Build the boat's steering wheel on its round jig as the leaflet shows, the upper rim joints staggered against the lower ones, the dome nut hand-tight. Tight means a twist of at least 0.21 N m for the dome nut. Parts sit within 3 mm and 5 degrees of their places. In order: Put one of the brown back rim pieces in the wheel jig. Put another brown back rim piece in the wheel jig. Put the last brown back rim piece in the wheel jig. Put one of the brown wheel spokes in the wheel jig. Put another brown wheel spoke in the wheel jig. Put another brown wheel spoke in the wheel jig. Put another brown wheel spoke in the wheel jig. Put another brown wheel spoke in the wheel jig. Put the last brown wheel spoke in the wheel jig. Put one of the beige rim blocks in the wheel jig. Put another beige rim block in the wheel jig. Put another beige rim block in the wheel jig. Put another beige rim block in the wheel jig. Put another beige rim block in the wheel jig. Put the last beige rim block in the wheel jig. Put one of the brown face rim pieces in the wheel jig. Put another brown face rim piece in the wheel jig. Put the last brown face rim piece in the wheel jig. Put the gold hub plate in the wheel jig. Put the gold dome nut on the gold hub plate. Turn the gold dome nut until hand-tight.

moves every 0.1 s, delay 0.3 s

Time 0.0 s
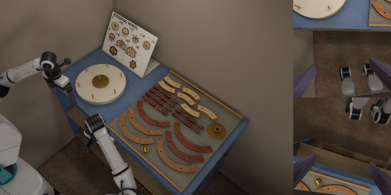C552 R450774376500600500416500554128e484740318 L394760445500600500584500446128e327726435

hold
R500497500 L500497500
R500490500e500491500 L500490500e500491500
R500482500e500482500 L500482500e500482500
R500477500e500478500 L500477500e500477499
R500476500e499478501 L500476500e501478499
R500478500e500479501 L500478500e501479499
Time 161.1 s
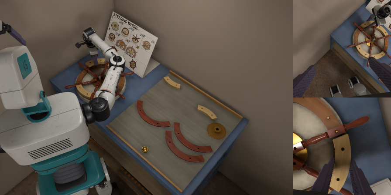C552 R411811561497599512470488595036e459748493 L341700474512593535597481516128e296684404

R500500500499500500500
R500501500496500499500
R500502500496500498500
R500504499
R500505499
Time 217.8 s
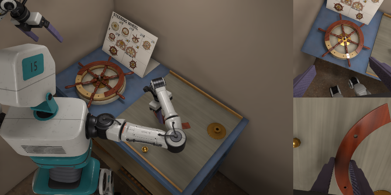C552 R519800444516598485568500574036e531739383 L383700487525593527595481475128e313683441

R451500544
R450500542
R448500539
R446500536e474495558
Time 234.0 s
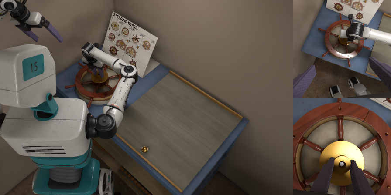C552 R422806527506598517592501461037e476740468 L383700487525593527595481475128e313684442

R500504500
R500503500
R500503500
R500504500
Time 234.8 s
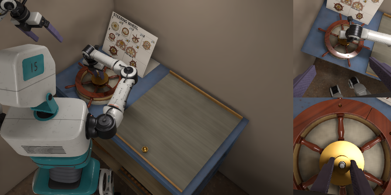C552 R422811527506598517592501461037e476742468 L383700487525593527595481475128e313684442

hold
R500500500500500500514
R500500500500500500510
hold
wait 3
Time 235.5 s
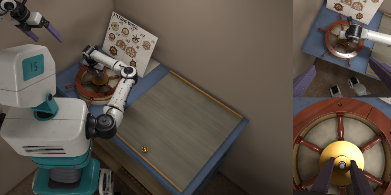C552 R422811527507598517592501461043e476743468 L383700487525593527595481475128e313684442

R500497500
R500492500
R502484499500499500500
R506476498500497500500
R513477496500493500500
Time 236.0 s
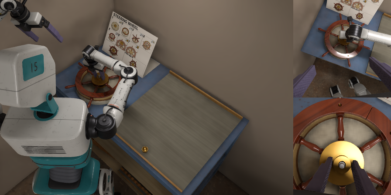C552 R422810527506598517592501461047e476742468 L383700487525593527595481475128e313684442

R524485493501487500500
R534493488501481500500
R544498481501475499500
R549500473502470500500
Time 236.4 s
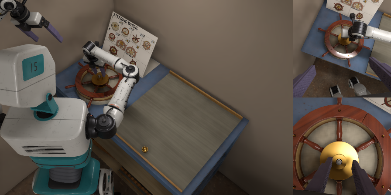C552 R426801525505598518595501469047e484738465 L383700487525593527595481475128e313684442

R550500466502467500500
R549500459502466500500
R545501453501465500500
R541501449501466501500
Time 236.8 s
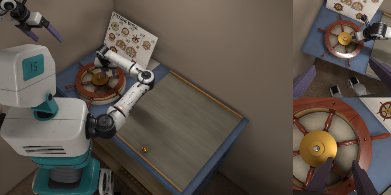C552 R446800516497597522600501509047e508740450 L383700487525593527595481475128e313684442

R537501445501467501500
R533500442501468501500
R529500440500469502500
R526500439500470502500
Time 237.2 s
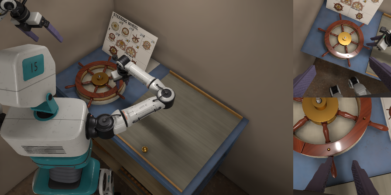C552 R465800495485597522582500557047e527742421 L383700487525593527595481475128e313684442

R525500437500471501500
R523500435499471501500e496503435 Le500500499
R521500435499471502500e490506438
R520501435499472502500e485506441
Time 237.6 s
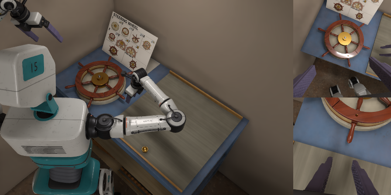C552 R478800469475596515548499588047e531742390 L383700487525593527595481475128e313684442

R520503434499472502500e480504444
R520507435498473502500e477505449
R519514437498474502500e474504454
R517520444498477501500e474501461
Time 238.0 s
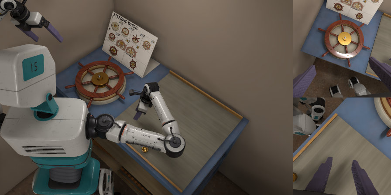C552 R487801440469595504507498600047e525744362 L383700487525593527595481475128e313684441

R514522454498481501500e479500472
R511520466498486500500
R508515478498491500500
R505507489499495500500
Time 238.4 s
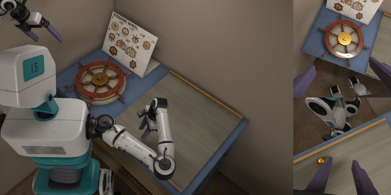C552 R494807415468594492471498596047e513745344 L383700487525593527595481475128e313683441

R502503496
hold
R500500500
hold
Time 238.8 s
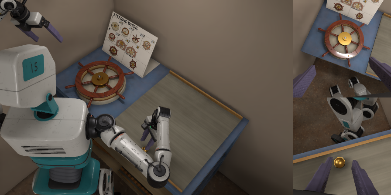C552 R497813406468594487459499591047e510745341 L383700487525593527595481475128e313684441

R500502499500499500500
R501505498
R501510499500499500500
R500516499
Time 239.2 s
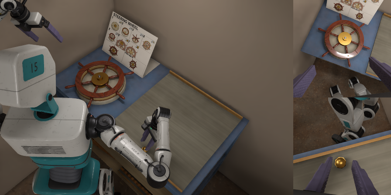C552 R497813406468594486459500591047e510745341 L383700487525593527595481475128e313684441

R500520500e501503501
R500522500e502504503
R500519500e502503503
R500512500e501502501
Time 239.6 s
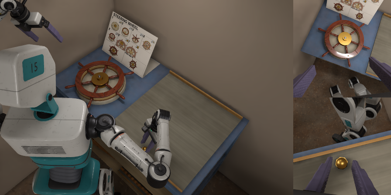C552 R497820405468594486458500591047e511745341 L383700487525593527595481475128e313684441

R500506501
hold
hold
R500500499500500499460
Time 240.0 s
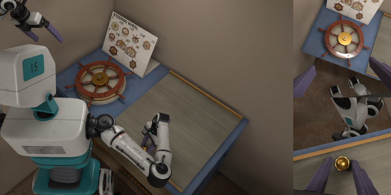C552 R497825406468594486458500591047e512746342 L383700487525593527595481475128e313684441

R500500499500500500460
R500500500500500500460
hold
R500500500500500500460
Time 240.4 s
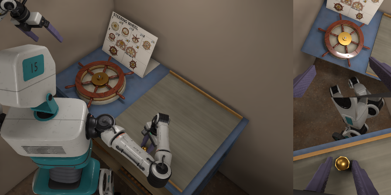C552 R497826405469594486458500591047e511746342 L383700487525593527595481475128e313684441

R500500500
hold
hold
hold
hold
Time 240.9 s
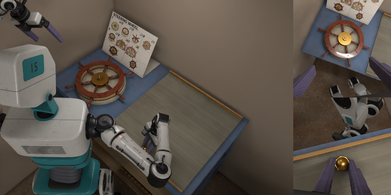C552 R497826406469594486458500591030e512746342 L383700487525593527595481475128e313684441

hold
R500495500
R499487501
R498476504
R496467509e504500505
R491461518e512502514
R486460528e521502526
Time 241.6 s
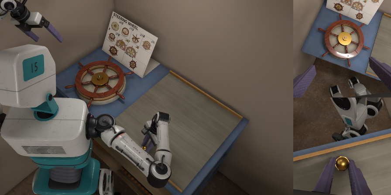C552 R497820406469594486458500591030e511745342 L383700487525593527595481475128e313684441

R481467539
R476475548
R472486553
R470494556e525496570
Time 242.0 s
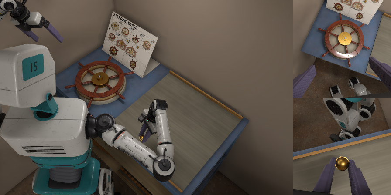C552 R491804418469594486458500591030e520745353 L383700487525593527595481475128e313683442

R469499557e516498573
R469500557
R468500558
R467500557
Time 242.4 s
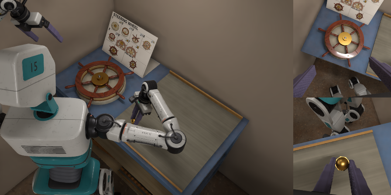C552 R478800442469594485457501591030e531743384 L383700487525593527595481476128e313684441

R467500557
R467500557e480496563
R466500556e475496560
R465500556e471497555
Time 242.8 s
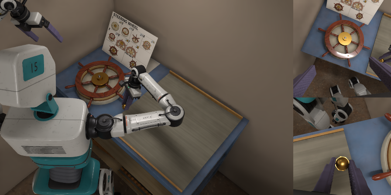C552 R464800466469594485458501591030e528742416 L383700487525593527595481476128e313684441

R465501555e466498552
R465501555e461497549
R464501554
R463500553
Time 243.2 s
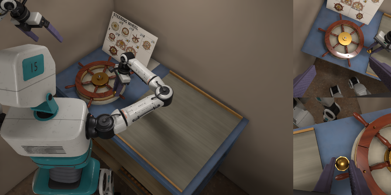C552 R448800490469594485458501591030e515740442 L383700487525593527595481476128e313683441

R465500550
R468500545
R474502537
R481503528
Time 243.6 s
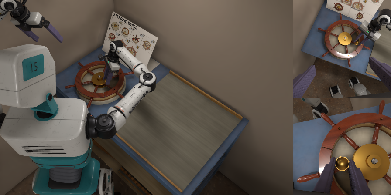C552 R432800513469594484457501591030e494740460 L383700487525593527595481476128e313683441

R489505519
R496507511
R500505505
hold
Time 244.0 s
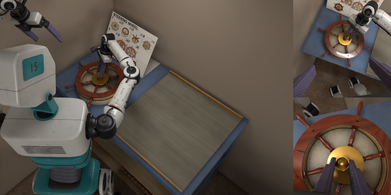C552 R422801525469594485458500591030e477741468 L383700487525593527595481476128e313683441

hold
hold
R500500500
R500502501
R500503501
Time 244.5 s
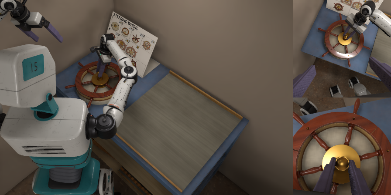C552 R422802526469594486458500591030e476741468 L383700487525593527595481475128e313684441

R500504500
R500504500
R501503500
R500503500
R500504500
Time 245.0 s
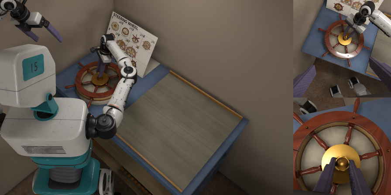C552 R422804526469594486458500591030e476742468 L383700487525593527595481475128e313684441

R500503500
R500500500
hold
hold
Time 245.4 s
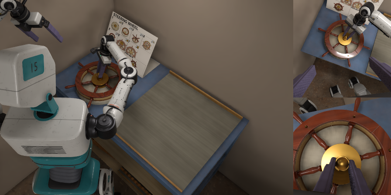C552 R422805526469594486458500591030e476743468 L383700487525593527595481475128e313684441

hold
hold
hold
R500500500500500500514
R500500500500500500512
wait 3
R500500500501500498500
R500500500502500495500
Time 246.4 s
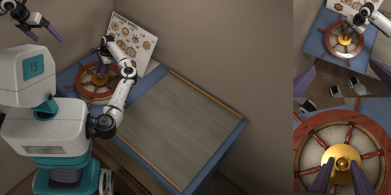C552 R422805526469594486458500591042e476743468 L383700487525593527595481475128e313684441

R500500500504500492500
R501501501505500488500
R501501501506500486500
R500501500507500486500
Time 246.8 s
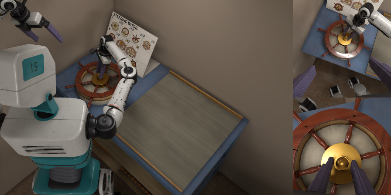C552 R422805526474596488458500591042e476741468 L383700487525593527595481475128e313684441

R500501500506500488500
R501501500504500491500
R501501500502486494500
R500501500501465498500
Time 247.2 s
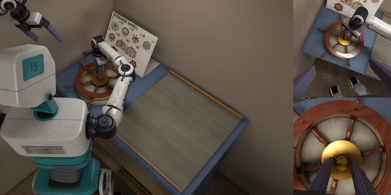C552 R422806526493600497458500591042e472737469 L383700487525593527595481475128e313684441

R500501500500452500500
R501500500500449500500
R500500500500449500500
R500500500500448500500
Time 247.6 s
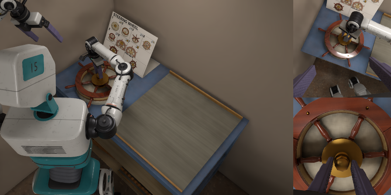C552 R422806527500600500430500571042e471737469 L383700487525593527595481475128e313684441

R500500500500448500500
R500500500499449500500
R500500500499462500500
R499500500500483500500
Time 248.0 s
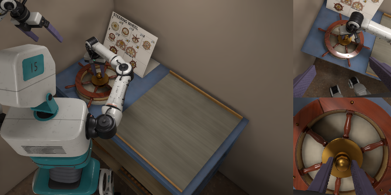C552 R422806527500600500400500501042e471737469 L383700487525593527595481475128e313684441

hold
R500500500500500500460
R501500500500500500460
R500500500500500500460
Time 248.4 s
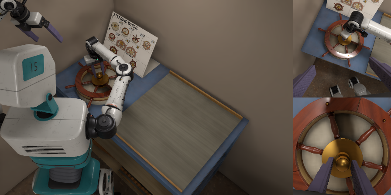C552 R422806527500600500409500458042e471738470 L383700487525593527595481475128e313684441

R500500500
R500500500500500500466
hold
hold
R501500500500514499500
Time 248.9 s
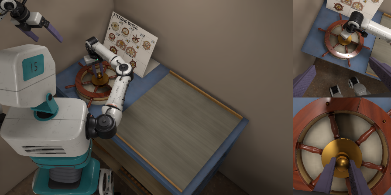C552 R422806526500600500410500457030e471738470 L383700487525593527595481475128e313684441

R501500500500534499500
R501500500500546499500
R501500500500549499500
R501500500500549499500e500496499
R501500500500549499500
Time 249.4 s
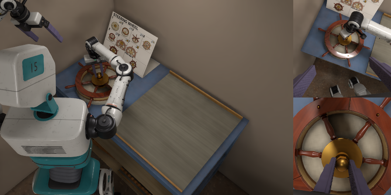C552 R422806526500600500401500490030e471738470 L383700487525593527595481475128e313684441

R501500500500550499500
R501500500500550499500
R501500500500549499500
R501500500500549499500
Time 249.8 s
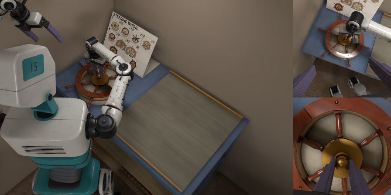C552 R422806526500600500420500560030e471737469 L383700487525593527595481475128e313684441

R501500500500550499500
R501500500500550499500
R501500500500550499500e498496500
R501500500500550499500
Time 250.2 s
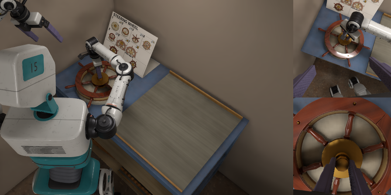C552 R422806526500600500482500598030e471736469 L383700487525593527595481475128e313684441

R501500501500549499500
R501500501500549499500
R501500501500550500500
R501500501500550500500
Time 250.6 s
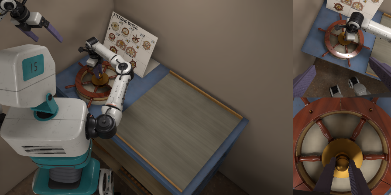C552 R422806526500600500555500584030e471735469 L383700487525593527595481475128e313684441

R501500501500550500500
R501500501500550500500e498494500
R501500501500549500500
R501500501500549500500
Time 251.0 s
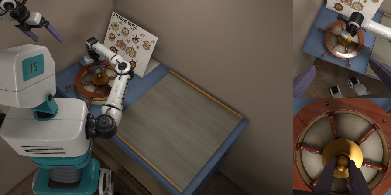C552 R422806526500600500597500524030e471735469 L383700487525593527595481475128e313684441

R501500501500550500500
R501500501500550500500
R501500501500550500500
R501500501500550500500
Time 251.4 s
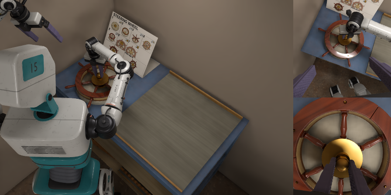C552 R422806526500600500587500451030e470733469 L383700487525593527595481475128e313684441

R501500501500549500500
R501500501500549500500
R501500501500550500500
R501500501500550500500
